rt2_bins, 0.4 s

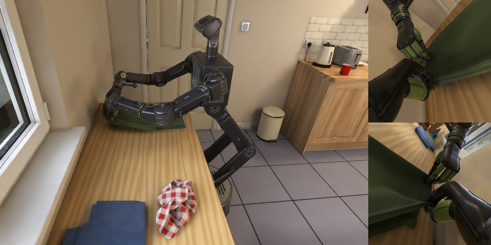R 596 -72 881, 28 20 -94, 10 97 23, 0, tips 17 45 122, 22 59 127, 5 56 125, -13 50 122, -27 52 110. L 594 53 883, 27 -11 -96, -9 99 -14, 0, tips 21 -47 120, 24 -62 127, 5 -56 124, -13 -51 122, -27 -53 110. Base. Camera 408 1270 1574, -17 -84 -51, -98 16 5

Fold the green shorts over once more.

0 128 129 124 124 134 130 255 128 128 128 128 127 128 128 128 128 128 127 128 128 128 128 128 128 128 128 128 128 255 128 128 128 128 128 128 128 128 128 128 128 128 128 128 128 128 128 128
